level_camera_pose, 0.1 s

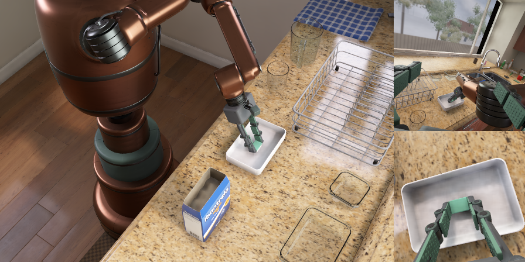R 120 1205 922, 32 92 -23, -56 0 -83, 35. L 63 739 1386, 26 7 -96, -96 -3 -27, 138. Camera 1235, -5 77 63, 100 6 0
R530801480532592477444500417035 L516685596526507404404497473138

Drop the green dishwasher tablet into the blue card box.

R530800480533592477444500417023 L516685597526507404404497473138
